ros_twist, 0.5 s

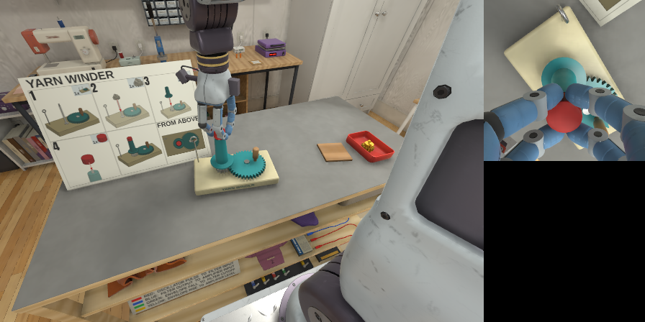R 717 78 167, 1 0 -100, 75 -66 1, 1, tips 19 -8 146, 18 9 146, -18 9 146, -18 -8 146. Camera 318 162 451, 68 -24 -69, -34 -94 0

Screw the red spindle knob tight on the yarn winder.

twist: {linear: {x: 0.001, y: 0.000, z: 0.001}, angular: {x: 0.02, y: 0.00, z: -1.97}}
gripper: {position: 0.000}
thumb: {thumb_x: 0.000, thumb_y: 0.015, thumb_z: -0.006}
index: {index_x: 0.000, index_y: -0.022, index_z: -0.008}
middle: {middle_x: 0.000, middle_y: -0.022, middle_z: -0.009}
ring: {ring_x: 0.000, ring_y: 0.022, ring_z: -0.009}
